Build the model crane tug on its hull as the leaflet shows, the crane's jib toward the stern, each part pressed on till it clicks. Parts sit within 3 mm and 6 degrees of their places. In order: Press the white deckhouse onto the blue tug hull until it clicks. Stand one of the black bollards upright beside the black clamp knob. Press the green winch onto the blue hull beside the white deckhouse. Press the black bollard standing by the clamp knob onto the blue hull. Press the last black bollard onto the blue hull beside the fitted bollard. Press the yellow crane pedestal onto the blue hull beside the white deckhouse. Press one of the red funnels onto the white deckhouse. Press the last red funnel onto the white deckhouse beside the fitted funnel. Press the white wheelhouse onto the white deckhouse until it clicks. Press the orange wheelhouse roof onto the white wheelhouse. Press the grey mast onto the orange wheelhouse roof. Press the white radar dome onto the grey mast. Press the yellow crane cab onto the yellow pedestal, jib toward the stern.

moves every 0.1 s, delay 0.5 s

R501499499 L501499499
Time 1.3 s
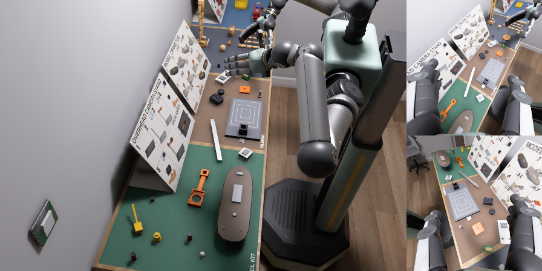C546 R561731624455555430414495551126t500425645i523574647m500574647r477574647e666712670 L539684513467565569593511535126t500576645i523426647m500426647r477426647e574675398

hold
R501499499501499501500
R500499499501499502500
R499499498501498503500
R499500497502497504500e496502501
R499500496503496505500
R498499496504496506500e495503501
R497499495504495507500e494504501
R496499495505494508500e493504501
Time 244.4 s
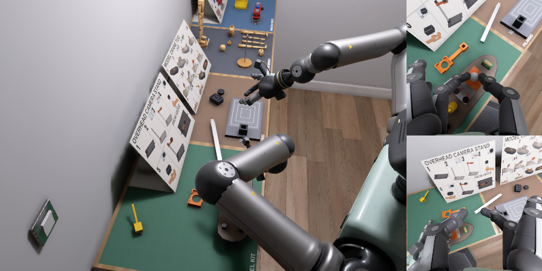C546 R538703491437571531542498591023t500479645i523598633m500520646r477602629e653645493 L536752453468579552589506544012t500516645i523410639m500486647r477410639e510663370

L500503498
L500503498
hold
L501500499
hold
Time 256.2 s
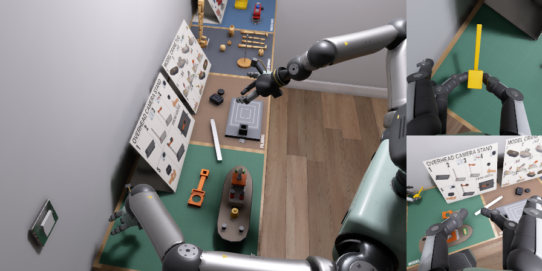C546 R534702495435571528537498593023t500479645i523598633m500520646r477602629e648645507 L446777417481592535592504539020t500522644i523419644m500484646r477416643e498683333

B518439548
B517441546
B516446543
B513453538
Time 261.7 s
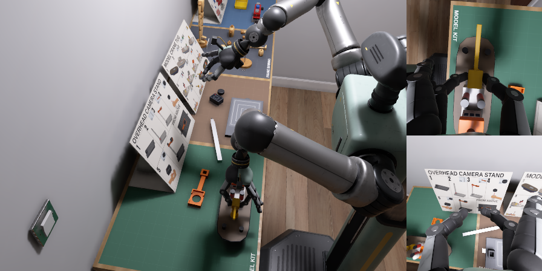C546 R503703523429571502501498600023t500479645i523598633m500520646r477602629e608645572 L531766426496591459401503516020t500522644i523419644m500484646r477416643e533652399

hold
Lt500480492i500501500m500529486
hold
L501500499
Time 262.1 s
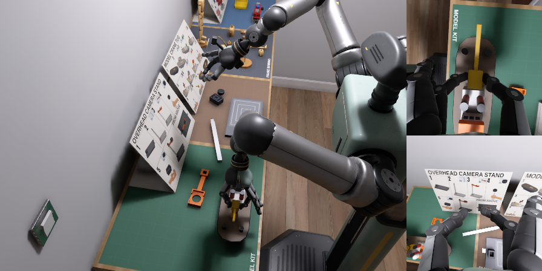C546 R503703523429571502501498600023t500479645i523598633m500520646r477602629e608645572 L531767425497592460401504516020t500522644i523419644m500484646r477416643e532653398

L501502499i500502501
L501504499
L501504499
L500503499
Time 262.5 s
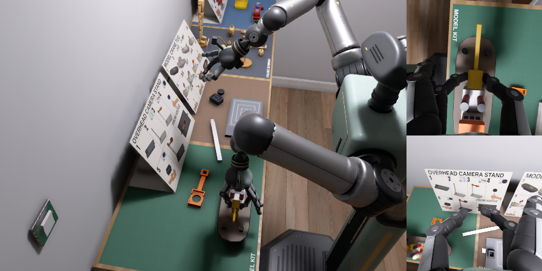C546 R503703523429571502501498600023t500479645i523598633m500520646r477602629e608645572 L531767425497592460401504516020t500522644i523420644m500484646r477416643e532653398

hold
hold
L501499499
hold
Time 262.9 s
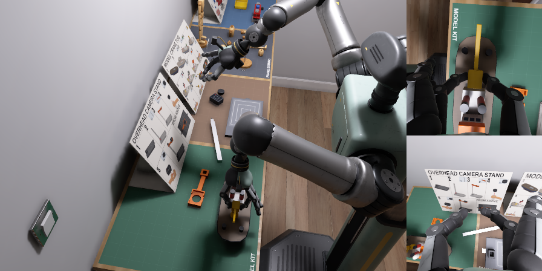C546 R503703523429571502501498600023t500479645i523598633m500520646r477602629e608645572 L531769425497592460401504516020t500522644i523422645m500484646r477416643e532654398

L501500499t500470485i500499499m500542474
L501503499t500463477m500550461
L501505499t500462477m500551460
L501505499r500495497
L501506499i500501500
L502508498m500552460
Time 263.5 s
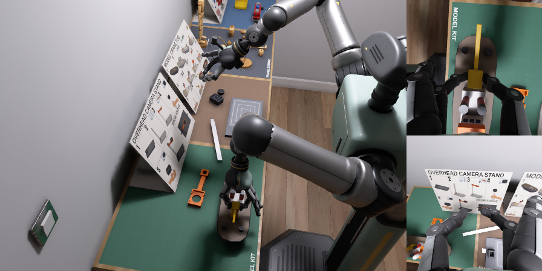C546 R503703523429571502501498600023t500479645i523598633m500520646r477602629e608645572 L531770425497592460401504516020t500522644i523422645m500484646r477416643e532655398

L502511498
L502512499t500464479m500552458
L500500499500500500500
L501500498501500499500
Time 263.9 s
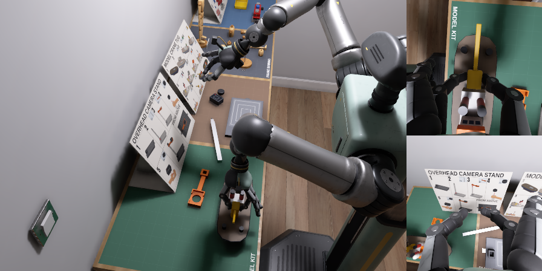C546 R504702523429571502501498600023t500479645i523598633m500520646r477602629e608645572 L531770425497592460401504516019t500520643i523422645m500483646r477414642e531655399

hold
hold
hold
hold
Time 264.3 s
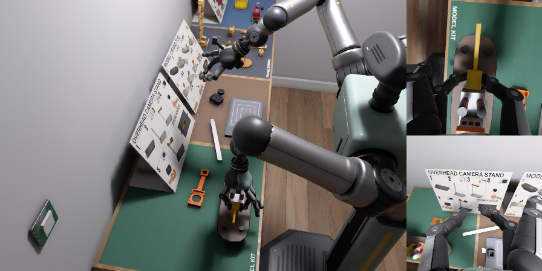C546 R504703523429571502501498600023t500479645i523598633m500520646r477602629e607645572 L531771425497591460401504516019t500520643i523423645m500483646r477411640e531656399

L502499499500501500500
L502497499
hold
L502497499
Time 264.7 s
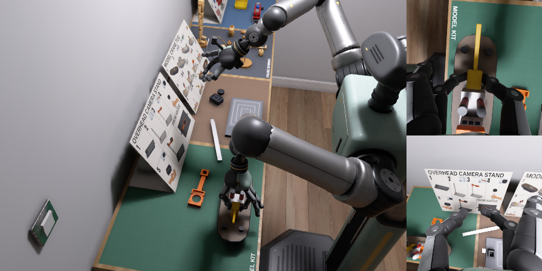C546 R504702523429571502501498600023t500479645i523598633m500520646r477602629e608645572 L531771425498592460401504516019t500520643i523423645m500483646r477411640e531656398

hold
hold
L502498499t500480491m500531484
L502499499t500499500m500501500
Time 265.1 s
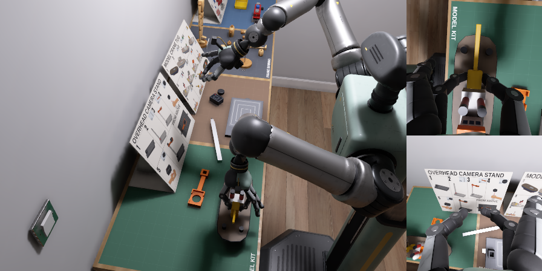C546 R503703523429571502501498600023t500479645i523598633m500520646r477602629e608645572 L531770425498592460402505517019t500520643i523423645m500483646r477411640e531655398

Lt500501500m500500501
L501498499m500499500
L501495498t500499499
L501490498t500500499i500498499m500499499r500499499
L501484499t500504500i500495498m500494500r500498498
L501479500t500510501i500486493m500487500r500494496e509481499
L501478499t500513501i500485492m500486500r500488491e513475501
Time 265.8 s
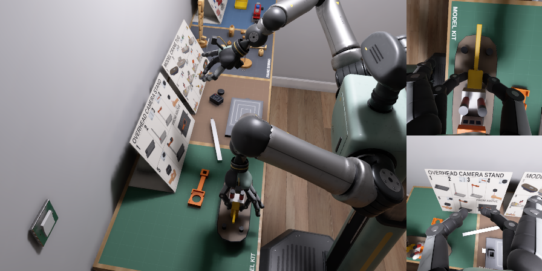C546 R504702523429571502501498600023t500479645i523598633m500520646r477602629e608645572 L531770425497592460402504517024t500523644i523423645m500482647r477411640e531655398

L501476499t500514501i500484490m500487500e512477499
L501472499t500513500i500488492m500488500r500493495e511480494
L501466499t500513500i500491493m500488500r500496497e513478490
L503456498t500513500m500488500r500496496e522468491
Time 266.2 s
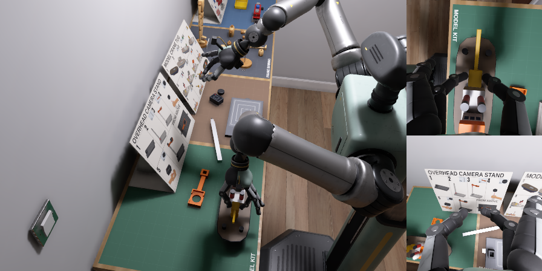C546 R503703523429571502501498600023t500479645i523598633m500520646r477602629e608645572 L531765425497592460402504517029t500525644i523420643m500479646r477413641e533650397

L505449497t500513500i500497497m500488500r500495496e530460491
L511445494t500513500m500488500e533461486
L518447491500500500500t500513500m500488500e539462484
L526458486t500513500m500488500r500496497e537468481
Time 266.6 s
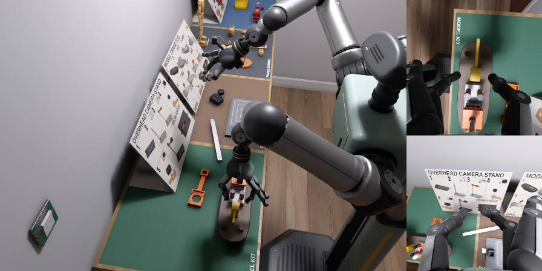C546 R503703523429571502501498600023t500479645i523598633m500520646r477602629e608645572 L531752425497592460402504517062t500541645i523401632m500461647r477402633e539640395

L532474482500500499500t500513500m500488500e525481478
L533492482t500511501m500488500e511492479
L528506484t500512500m500489500r500499499
L518514489m500490500
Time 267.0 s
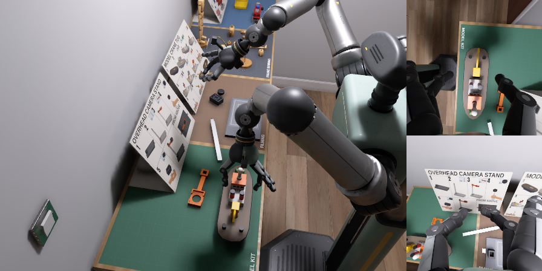C546 R504703523429571502501498600023t500479645i523598633m500520646r477602629e608645572 L535732424497592460402504517087t500554645i523398630m500449647r477400632e555622389

L509516495t500506499
L505511498
hold
hold
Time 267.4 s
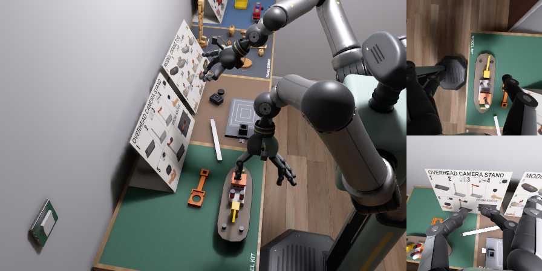C546 R504702523429571502501498600023t500479645i523598633m500520646r477602629e608645572 L548723417497592461402504517116t500568646i523398629m500434647r477397629e562617380

hold
hold
hold
hold
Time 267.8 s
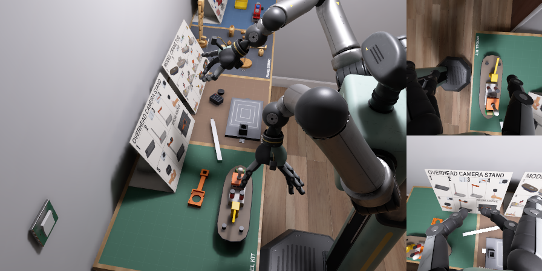C546 R503703523429571502501498600023t500479645i523598633m500520646r477602629e608645572 L551728415497592460402505517126t500575645i523398629m500426647r477397629e559619380

hold
hold
hold
hold
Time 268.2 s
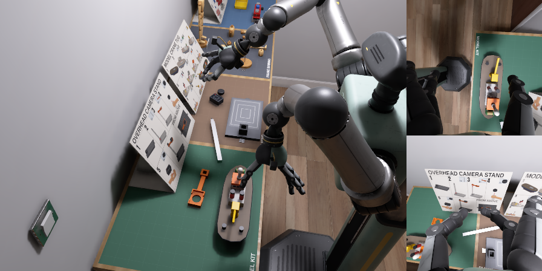C546 R503702523429571502501498600023t500479645i523598633m500520646r477602629e608645572 L551728415497592460402505517126t500576645i523398629m500426647r477397629e559619380

hold
hold
hold
hold
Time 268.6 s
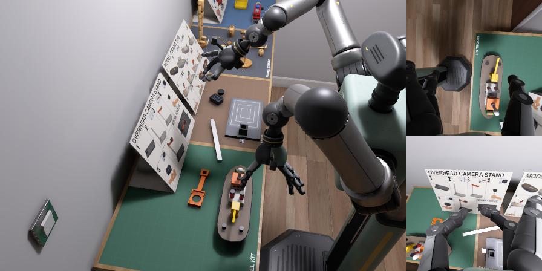C546 R503703523429571502501498600023t500479645i523598633m500520646r477602629e608645572 L551728415497592460402505517126t500576645i523398629m500426647r477397629e559619380

hold
hold
hold
hold
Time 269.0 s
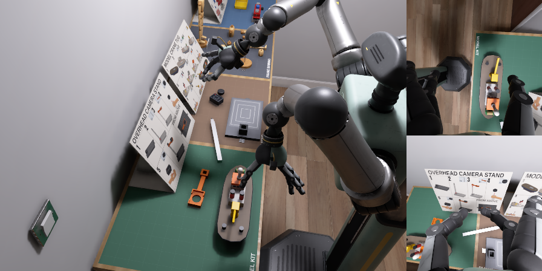C546 R503703523429571502501498600023t500479645i523598633m500520646r477602629e608645572 L551728415497592460402505517126t500576645i523398629m500426647r477397629e559619380

done
